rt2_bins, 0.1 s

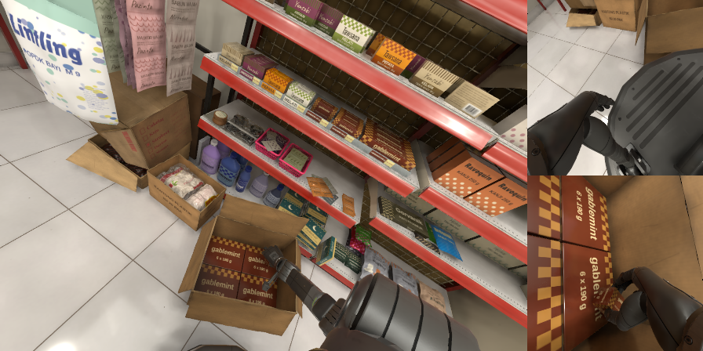R 260 -559 140, -13 -39 -91, 99 -13 -9, 33, tips 15 25 124, 23 73 125, 6 72 125, -10 41 58, -22 41 52. L 170 131 304, -35 -13 -93, -91 28 31, 96, tips 15 12 123, 21 -106 124, 4 -106 125, -13 -107 122, -28 -104 102. Base. Head -48 29. Camera 287 -69 1048, 30 -65 -70, -66 -67 34

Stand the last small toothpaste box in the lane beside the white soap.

0 128 128 133 128 128 128 208 128 128 128 128 128 128 128 128 128 128 128 128 128 128 128 128 128 128 128 128 128 0 128 128 128 128 128 128 128 128 128 128 128 128 128 128 128 128 128 128 128 128
